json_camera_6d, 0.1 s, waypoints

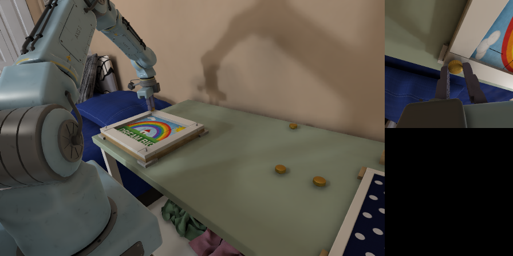R -174 -99 926, 10 90 43, -19 44 -88, 23. Base. Camera 341, -10 -90 -42
{"arm": {"position": [-0.174, -0.099, 0.926], "rotation": [0.977, -0.003, -0.213, -0.190, 0.438, -0.879], "gripper": 0.023}, "base": [0.000, 0.000, 0.000]}

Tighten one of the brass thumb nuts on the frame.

{"arm": {"position": [-0.174, -0.099, 0.926], "rotation": [0.971, 0.010, -0.239, -0.219, 0.437, -0.872], "gripper": 0.000}, "base": [0.000, 0.000, 0.000]}
